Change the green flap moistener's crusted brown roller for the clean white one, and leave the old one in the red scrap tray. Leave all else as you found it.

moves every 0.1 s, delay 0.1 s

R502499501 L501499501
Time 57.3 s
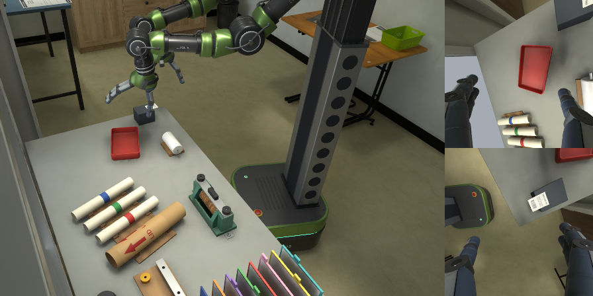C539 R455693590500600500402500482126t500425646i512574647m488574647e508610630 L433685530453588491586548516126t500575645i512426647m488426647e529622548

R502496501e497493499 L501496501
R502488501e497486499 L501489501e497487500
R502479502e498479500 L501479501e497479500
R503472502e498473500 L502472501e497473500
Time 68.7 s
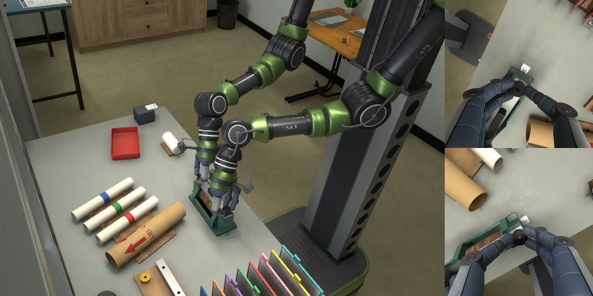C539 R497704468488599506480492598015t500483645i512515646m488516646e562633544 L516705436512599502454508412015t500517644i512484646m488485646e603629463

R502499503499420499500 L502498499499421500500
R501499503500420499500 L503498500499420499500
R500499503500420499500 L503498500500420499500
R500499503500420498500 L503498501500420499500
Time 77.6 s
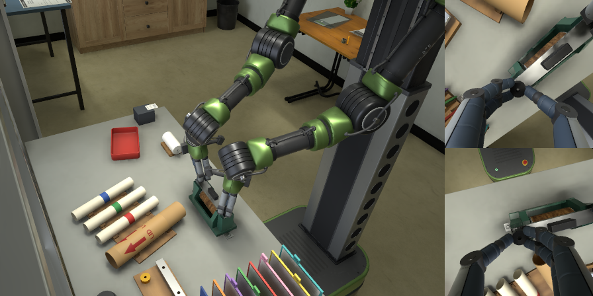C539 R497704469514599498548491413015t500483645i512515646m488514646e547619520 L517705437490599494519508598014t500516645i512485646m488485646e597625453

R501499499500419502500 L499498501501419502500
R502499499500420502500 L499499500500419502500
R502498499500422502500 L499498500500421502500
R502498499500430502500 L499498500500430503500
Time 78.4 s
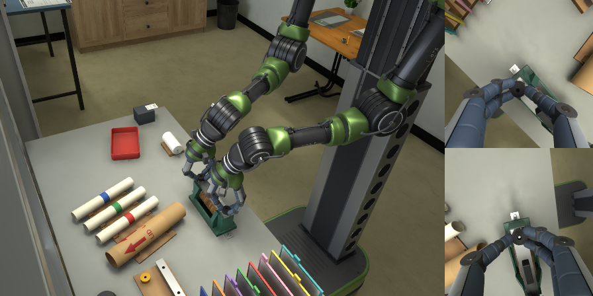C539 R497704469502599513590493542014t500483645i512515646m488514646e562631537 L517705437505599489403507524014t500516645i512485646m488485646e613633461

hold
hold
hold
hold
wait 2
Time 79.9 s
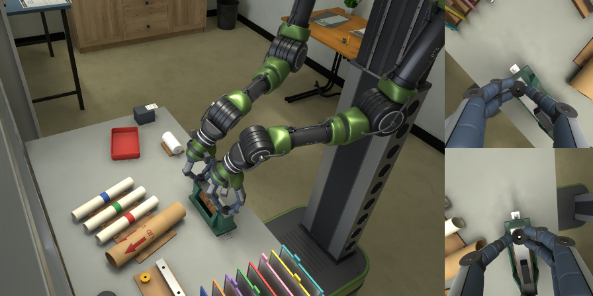C539 R497704469501599512589493545018t500481645i512517646m488515646e563631538 L517704437504599489403507522017t500518645i512484647m488484646e614633462

R500499501500531500500t500495500i500506500m500507500 L502500501499531500500t500505500i500494500m500494500
R500500501500550500500 L502500501499550500500t500506500m500494500
R500499501500564500500 L502500501500564500500
R500499501500573500500t500499500 L501499500501573500500t500502500
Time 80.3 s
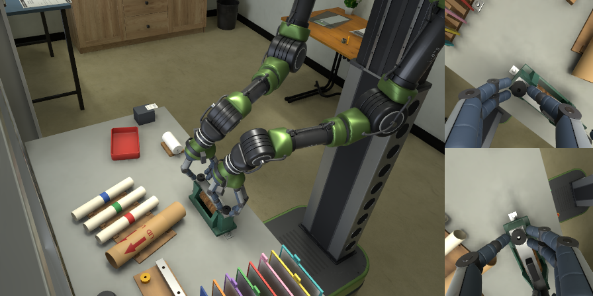C539 R497704469505599511598493518028t500476645i512522646m488521646e561630535 L517705437502599487413508548027t500523645i512479646m488479646e613633461

R499499501501577501500m500501500 L501499500501577500500i500499500
R499499502501579501500m500501500 L501498500501579501500
R500498503501579500500 L501498500501579500500
R501498503501579500500 L502498501501579500500
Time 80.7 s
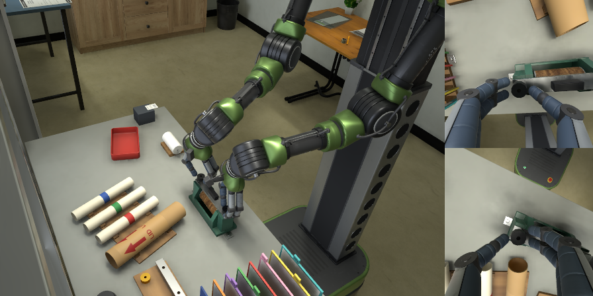C539 R497704469512599503579492440031t500475645i512523646m488523647e553624524 L517705436492599490477508597031t500525645i512477646m488477646e605629456

R501498504501578500500 L502498501500579499500
R502498503501578500500 L502498501500579499500
R502498503501578500500 L501498500500578499500
R502498503500578499500 L501498500500578499500
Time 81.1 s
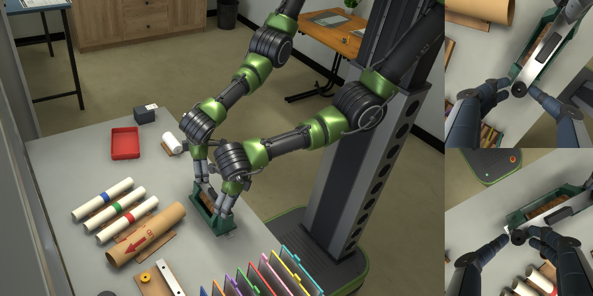C539 R497704469510599493503492400031t500475645i512523646m488523647e544618519 L517705436486599500561508579031t500525645i512477646m488477646e592622451

R502498502500578499500 L501498500500578499500
R502499502500578499500 L501498501500579499500
R503499501500579499500 L501498501499579499500
R504499501500579499500 L501498501499579499500
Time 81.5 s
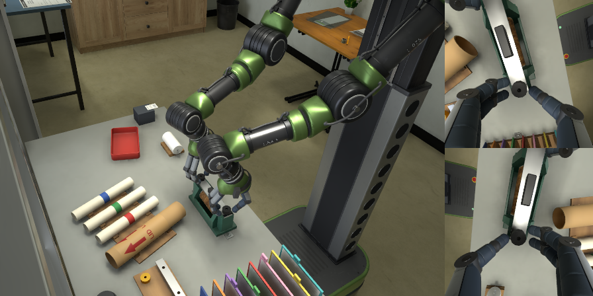C539 R497704469501599487426492434031t500475645i512523646m488523647e541618523 L517705436491599510600508504031t500525645i512477646m488477646e582616452

R503499501499579499500 L501499500499578499500
R503499500499578499500 L501499500499578499500
R503499500499578500500 L500499500499579500500
R503499499499579500500 L501499501499579500500
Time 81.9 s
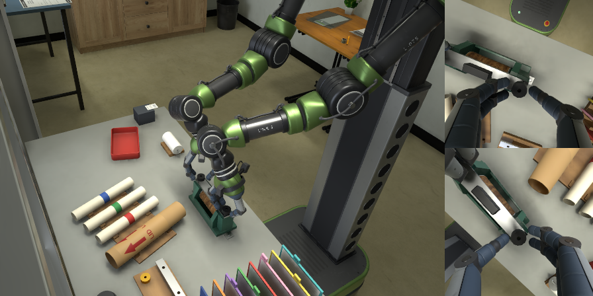C539 R497704469491599491402492515031t500475645i512523646m488523647e548626533 L517705436502599513566508426031t500525645i512477646m488477646e584618458

R503499499499579500500 L501499501499579500500
R502499499499579500500 L501499501499578500500
R501499498499577500500 L501499501499577501500
R500499498498568501500 L501499500499568501500
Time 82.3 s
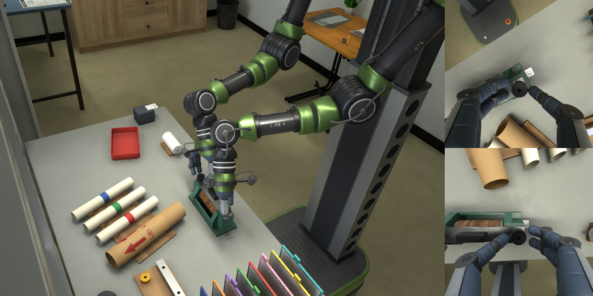C539 R498704469487599502450492586031t500475645i512523646m488523647e558631541 L517705436512599506484508402031t500525645i512477646m488477646e596626462

R500498497498556501500 L501499500499556502500
R501499498498537501500 L500499500499537502500
L500499500
hold
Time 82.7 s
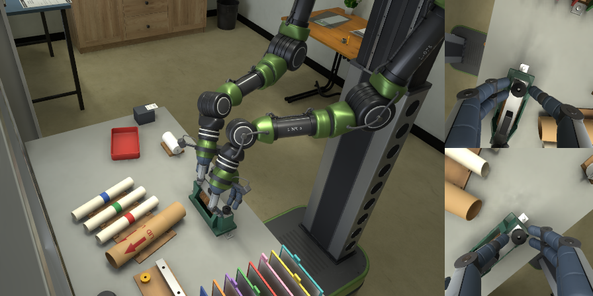C539 R497704469491599508515493599031t500475645i512523646m488523647e563633544 L517705436512599497426507433031t500525645i512477646m488477646e607631463

hold
R501499501
hold
hold
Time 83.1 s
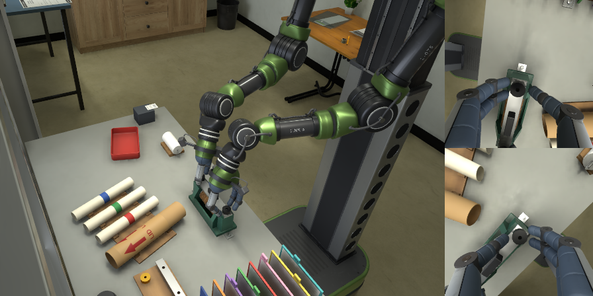C539 R497704468491599508521494598031t500475645i512523646m488523647e564633544 L516705436511599496422506438031t500525645i512477646m488477646e608631463

hold
R501500501
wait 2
R501500501500501500500t500505500i500495500m500495500 L501499501500501500500t500496500i500505500m500504500
L501499501500502500500
R501500501500502500500m500495500
R501500500500502500500t500505500i500495500m500495500 L501500500500502500500t500496500i500505500m500504500
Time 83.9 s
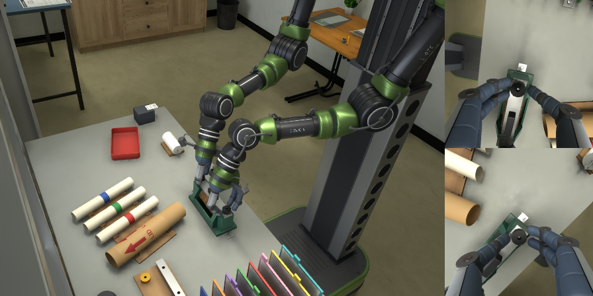C539 R497704469491599509521493597025t500478645i512520647m488521647e564633544 L516705436511599496421507439026t500522645i512480646m488479646e608631463

R501500500500503500500t500505500i500495500m500495500 L501500500500502500500t500496500i500505500m500504500
R501499500500500500500t500499500i500495500m500495500 L501499500500500500500i500505500
R501499501501487500500i500500499m500495500 L501499500500487500500t500501501i500499500m500504501
R501500501501470500500t500505499i500497499m500497499 L501499500500470500500t500501500m500504500
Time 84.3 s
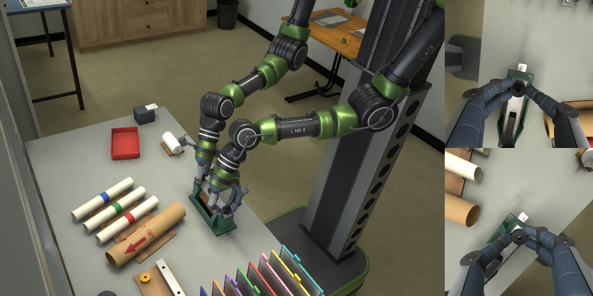C539 R497704469492599509524493597018t500481646i512517647m488516647e564633544 L517705436511599496420507440019t500519645i512483647m488483646e608631463

R501500501500450500500t500515495i500491497m500493497 L501500499500450499500m500504500
R501500501500435500500t500519493i500488496m500492496 L501500499500435499500t500498499i500502499m500501499
R501499502499426500500i500488496m500491496 L501499498500426500500t500490497i500507498m500505498
R501499502499422499500t500519492i500487495m500489495 L501499498499422500500t500484494i500512496m500510496
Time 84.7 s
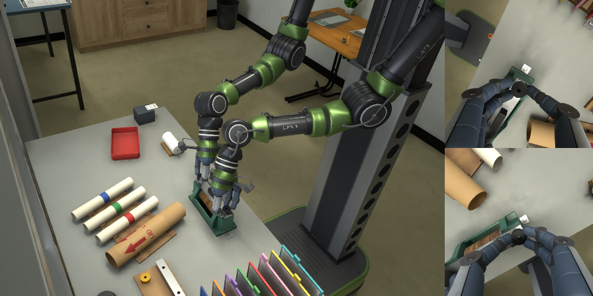C539 R498704469488599506479492597015t500482645i512515646m488514646e561632543 L517705436513599502454508411021t500521646i512482647m488485647e601629463

R501498502499420499500t500520491i500485494m500487495 L502498499499421500500t500483494i500512496m500512496
R500498502500420499500t500521491 L502498500499421499500t500484494m500513495
R500498502500420499500 L502498500499421499500t500482493i500513495m500515494
R499498502501420499500t500520491i500484494 L502498500500420499500t500480492i500514495m500516494
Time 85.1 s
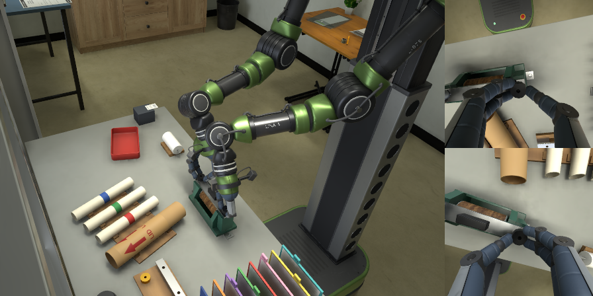C539 R498705469488599494412492546014t500483645i512515646m488514646e552628537 L517705436506599511539508408017t500518645i512485646m488485646e588621460

R499498502501420499500 L503498500500420499500t500479491i500514494m500517493
R499498501501420499500 L503498501501420500500
R499498501501420499500 L502498501501421500500t500480491
R499498501501420500500 L502498501501421500500
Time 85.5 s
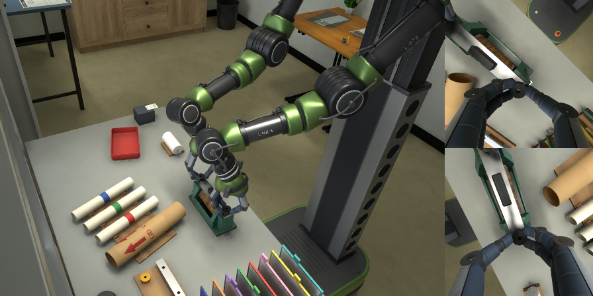C539 R497705469497599487409492460014t500483645i512515646m488514646e543621527 L517705436495599511596508473016t500518645i512486646m488485646e581616454

R499498500501420500500 L502498501501420500500
R500498500502420501500 L502498502501420500500t500482492i500512495m500515494
R500498500502420501500 L501498502501420500500t500480491i500514494m500517493
R500498499501420501500 L501498502501420501500
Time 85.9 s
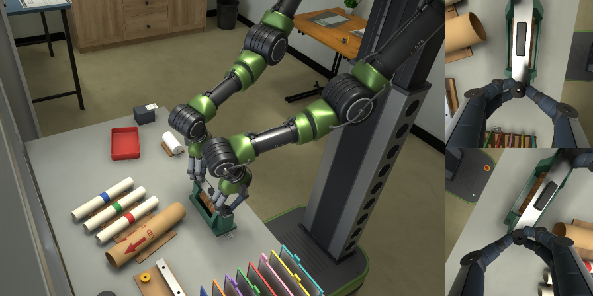C539 R497704469509599489473492404014t500483645i512515646m488514646e542617519 L517705437488599503582508557016t500518645i512486646m488485646e587620451

R501498499501420501500 L501498502501420501500
R501498499501420501500 L500498502501420502500
R501499499501419502500 L500498502501420502500
R502499499500419502500 L500498501501419502500
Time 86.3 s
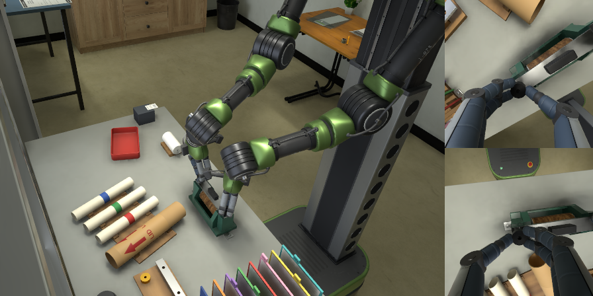C539 R497704469514599499558491419014t500483645i512515646m488514646e549621521 L517705437490599492507508599016t500518645i512486646m488485646e600627454

R502499499500419502500 L500498501501419502500
R503498500500421502500 L500498501500421502500
R503498500500430502500 L499498501500430502500
R502498500499442502500 L499498501500442503500
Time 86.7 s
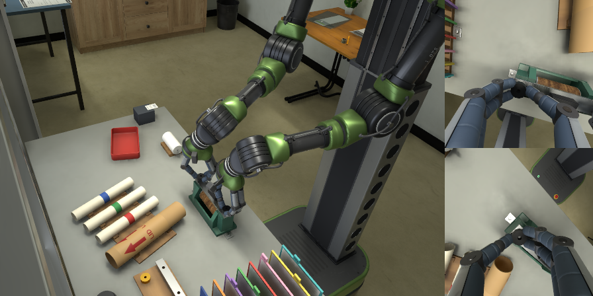C539 R497704469509599510599491495014t500483645i512515646m488514646e558628531 L517705437500599488427509568016t500518645i512486646m488485646e611632459

R502498500499462502500 L500498501499462503500
hold
R501498501
hold
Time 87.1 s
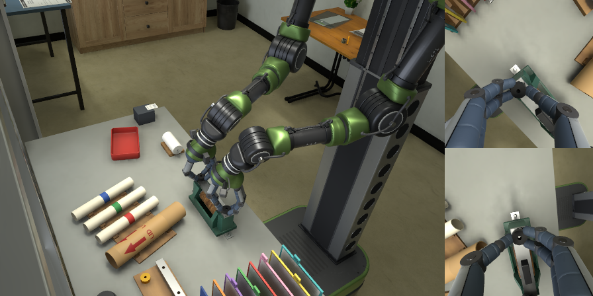C539 R497704468502599513589493545014t500483645i512515646m488514646e562631538 L517705436505599489403508522016t500518645i512486646m488485646e614633462

hold
hold
R501499501t500510496i500492497m500493497 Lt500490497i500507498m500509497
R501499501500501500500t500499500i500499500m500499500 L501498501500501501500t500499500i500501500m500501500
R501499501500502500500t500498500i500501500m500501500 L501498501500502501500t500501500i500499500m500499500
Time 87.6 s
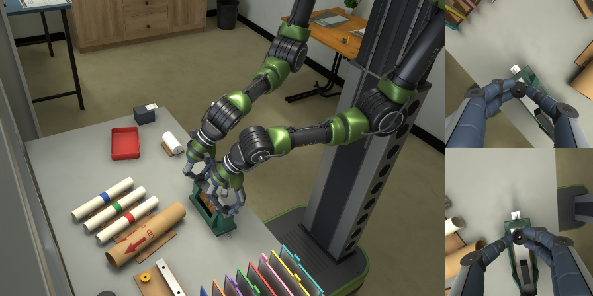C539 R497704469501599513589493546014t500483645i512515646m488514646e563632539 L517705436505599489402507521016t500518645i512486646m488485646e614633462

R501499501500505500500t500498500i500503500m500503500 L501498501500505501500t500502500i500497500m500497500
R500499501500516500500t500497500i500504500m500504500 L500499501499517500500t500503499i500496499m500496499
R500499502500531500500t500495500i500507500m500508500 L501499501499532500500t500504500i500494500m500493500
R500499501500550500500t500494500i500506500m500508500 L501499500499550500500t500505500i500494500
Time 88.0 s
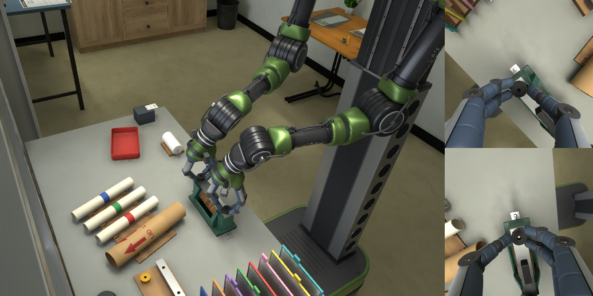C539 R497704469502599513591493540020t500480645i512518646m488516646e562631538 L517704437504599489404507526022t500522645i512483646m488482646e614633462

R499499501500564500500t500496500m500505500 L502499500500564501500t500502500
R499499501500573501500t500499500 L501499500501573501500
R499499501500577501500 L501499500501577501500t500499500
R500499502501578501500 L500498500501579500500
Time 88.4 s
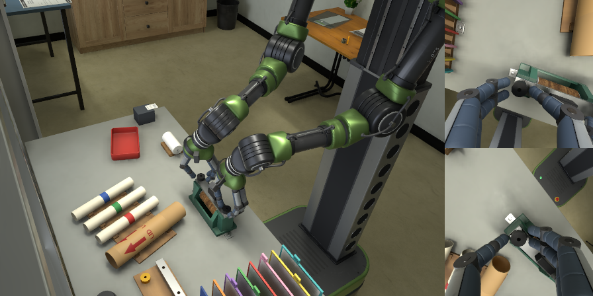C539 R497704469511599507595492469031t500475645i512523647m488523646e555626527 L517705437495599488447508584031t500525645i512477646m488477647e608631457

R500498503501579500500 L501498500501579500500
R501498503501579500500 L501498501501579500500
R501498504501579500500 L502498501501579499500
R502498503501578500500 L502498501500579499500
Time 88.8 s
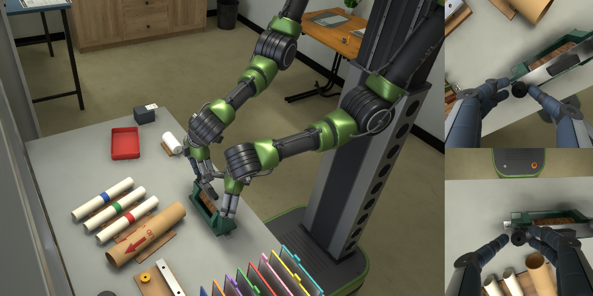C539 R497704469513599498546492411031t500475645i512523647m488523646e548620520 L517705436488599495521508597031t500524645i512477646m488477647e599626453

R502498503501578500500 L501498500500578499500
R502498503500578499500 L501498500500578499500
R502499502500578499500 L501498501500578499500
R502499502500578499500 L501498501500579499500
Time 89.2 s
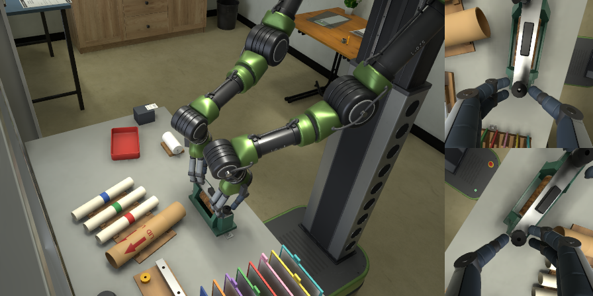C539 R497704469506599489461492408031t500475645i512523647m488523646e542617520 L517705436488599506588508546031t500524645i512477646m488477647e586618451

R503499501500578499500 L501499501499579499500
R503499501500579499500 L501499500499579499500
R503499501500579499500 L501499500499578499500
R503499500499579499500 L501498500499578500500
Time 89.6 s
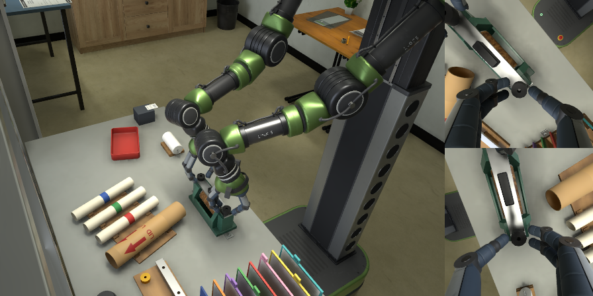C539 R497704469495599488404492472031t500475645i512523647m488523646e544622528 L517705436497599513592508461031t500524645i512477646m488477647e581616455

R503499500499579500500 L501498501499579500500
R503499499499578500500 L501499501499579500500
R503498499499578500500 L501499501499579500500
R502499499499578500500 L501499501499578500500
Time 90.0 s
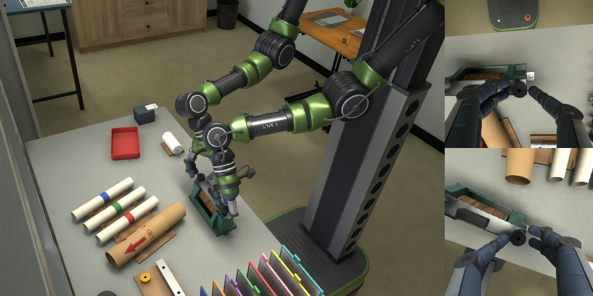C539 R497704469488599496418492556031t500475645i512524647m488523646e553629538 L517705436508599511528508404031t500524645i512477646m488477647e590622461

R501499498499577500500 L501499501499577501500
R501499498498569501500 L501499500499568501500
R501498497498557501500 L500499500499556501500
R501499498498537501500 L500499499499537501500
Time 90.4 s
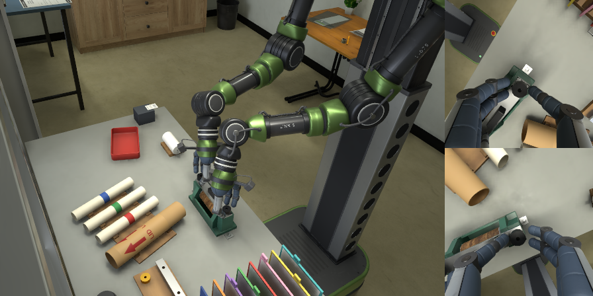C539 R497704469489599507488492599031t500475645i512524647m488523646e561632543 L517705437513599501446508416031t500524645i512477646m488477647e603629463

hold
hold
hold
hold
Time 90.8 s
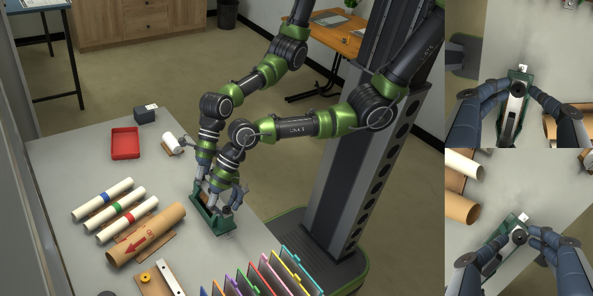C539 R497704468491599508520494598031t500475645i512523647m488523646e563633544 L517705436512599496422507438031t500524645i512477646m488477647e607631463

hold
R501499501500501500500t500504500i500495500m500496500 L501499501500501500500t500496500i500504500m500505500
R501499501501502500500
Rt500504500i500495500m500496500 L501499501500502500500t500496500m500505500
R501499500500502500500t500504500i500495500m500496500 L501499501500502500500t500496500i500504500m500505500
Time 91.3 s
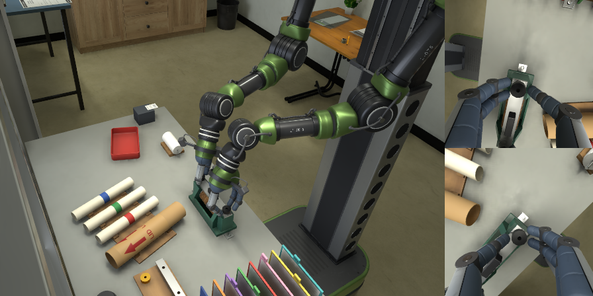C539 R497704469491599509522493597025t500478645i512520647m488520646e564633544 L517705436512599496421507439024t500521645i512480646m488480647e608631463

R501499500500502500500t500504500i500495500m500496500 L501499501500503500500t500496500i500504500m500505500
R501499500500500500500t500504500i500495500m500496500 L501499500500500500500t500499500i500504500m500505500
R501499501500487500500t500499500i500495500m500496500 L501499500500487500500t500501500i500504500m500501500
R502499501500470500500t500501500i500499500m500499500 L502500499500470500500t500496499i500502500m500504499
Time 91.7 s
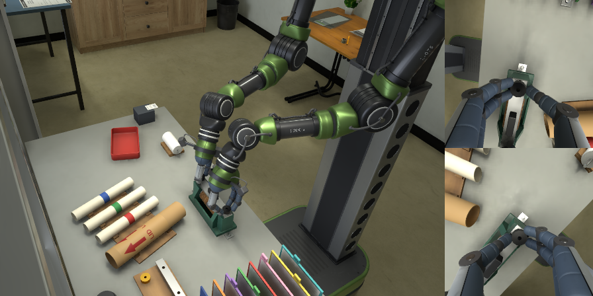C539 R497704469492599509523493597018t500481645i512516647m488517646e564633544 L516704436512599496420507440019t500519646i512483646m488483647e608631463

R502500502500450500500t500508497i500493497m500495498 L501500499500450500500t500487495i500507497m500509496
R502500502500435500500t500518493i500489495m500490496 L501500499500435500500t500481492i500510496m500514494
R501499502500426500500t500523490i500484493m500486494 L501499499500426500500t500481492i500511495m500514494
R501499502499422499500 L502498499499422500500t500481491i500512495m500515494
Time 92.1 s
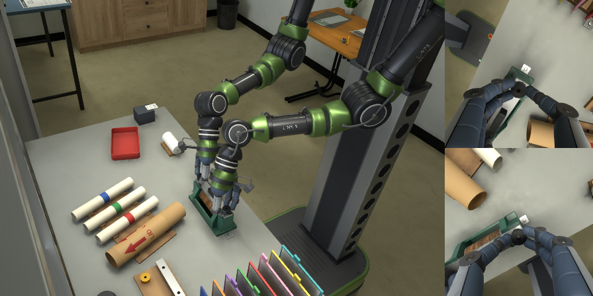C539 R498704469488599506479492597016t500481645i512514646m488514646e561632543 L517705436513599502454508412015t500518645i512486646m488485646e601629463

R501498502499420499500 L502498499499420500500t500481492
R501498502499420499500t500520491 L503498500499420499500
R500498502500420499500 L503498500499420499500
R500498502501420499500 L503498500500421499500
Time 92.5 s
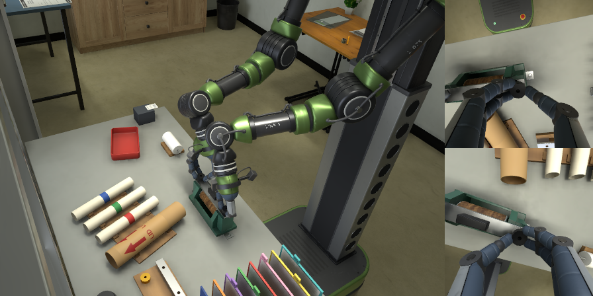C539 R498704469488599494412492546014t500483644i512514646m488514646e552628537 L517705436506599511539508408014t500517644i512486645m488486646e588622460

R500498502501420499500 L503498501500420499500
R500498502501421499500 L502498501501420499500
R499498501501421499500 L502498502501420499500
R499498501502420500500 L502498502501421500500
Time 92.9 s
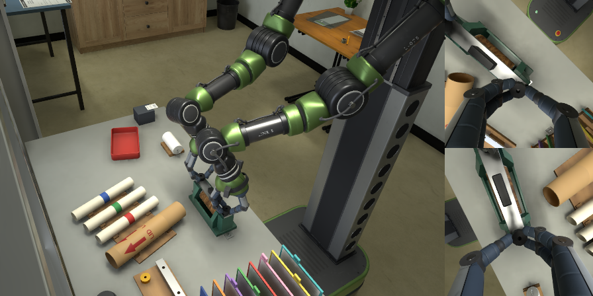C539 R498704469497599486409492460014t500483644i512514646m488514646e543621527 L517705436495599511596508473014t500517644i512486645m488486646e581616454

R499498501502420500500 L502498502501421500500
R500498500501420501500 L501498502501420500500
R500498500501420501500 L501498502502420501500
R500498500501419501500 L501498502502420501500
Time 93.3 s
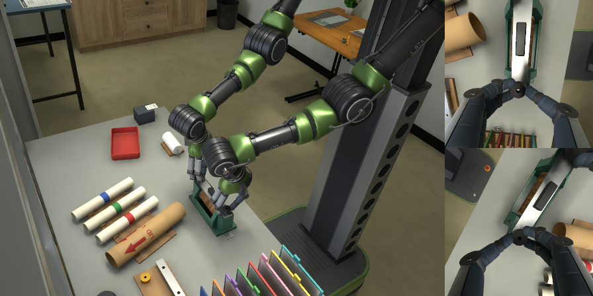C539 R497704469509599489473492404014t500483644i512514646m488514646e542616519 L517705436488599503582508557014t500517644i512486645m488486646e587619451

R500498499501419501500 L500498502501420501500
R501498499501419502500 L500498502501419501500
R501498499501420502500 L500498502501419502500
R502498499500420502500 L500498501501419502500
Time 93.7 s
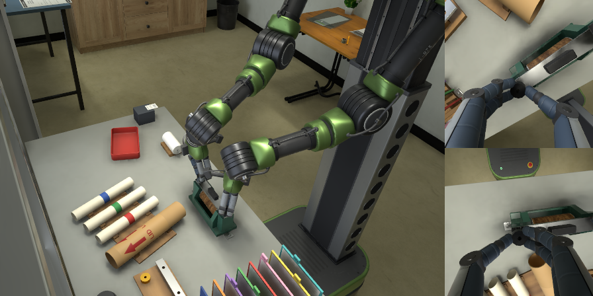C539 R497704469514599499558491419014t500483644i512514646m488514646e549621521 L517705437490599492507508599014t500517644i512486645m488486646e600627454

R502498499500420502500 L500498501501420502500
R502498499500421502500 L500498501500421502500
R502498500500429502500 L499498501500430503500
R502498500499442502500 L500498501500442503500
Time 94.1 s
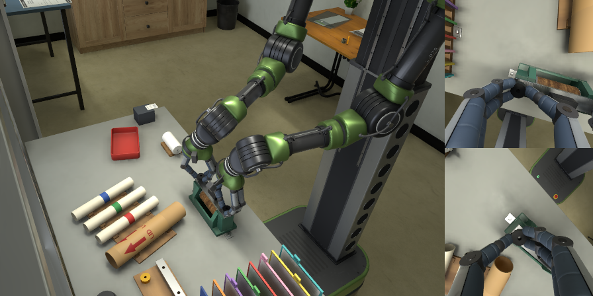C539 R497704469510599510599491494014t500483644i512514646m488514646e558628531 L517705437500599487427509568014t500517644i512486645m488486646e611632459

R502498500499462502500 L500498501500462503500
hold
R501498500499492501500
hold
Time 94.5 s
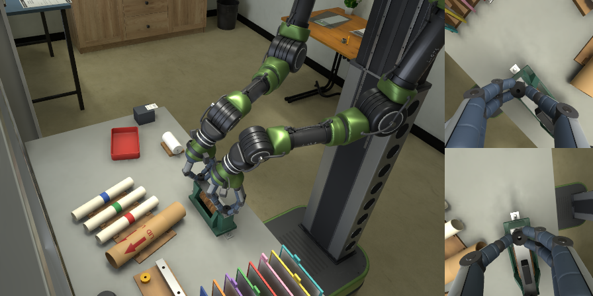C539 R497704469502599513589492544014t500483644i512514646m488514646e562631538 L517705437505599489403507522014t500517644i512486645m488486646e614633462

hold
hold
Rt500510496i500492497m500493498 Lt500490497i500506498m500508498
R501498501500502501500t500499500i500499500m500499500 L501498501499501500500t500501500i500501500m500501500
Rt500498500i500501500m500501500 L501498501500502500500t500502500i500499500m500499500
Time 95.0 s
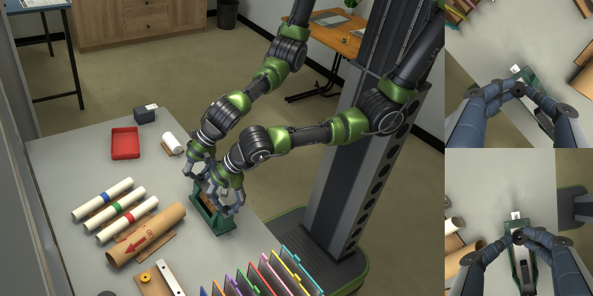C539 R497704469501599513589493546016t500482645i512515646m488515646e563631538 L517704437505599489402507521016t500518645i512485646m488485647e614633462

R501499501500505500500t500498500i500503500m500503500 L501499501500505501500t500502500i500497500m500497500
R500499501500516500500t500497500i500504500m500504500 L501499501500517501500t500503500i500496500m500496500
R500499501500531500500t500496500i500508500m500507500 L502499501499532501500t500504500i500494500m500493500
R500500501500550500500t500495500 L502499501499550500500t500505500i500494500
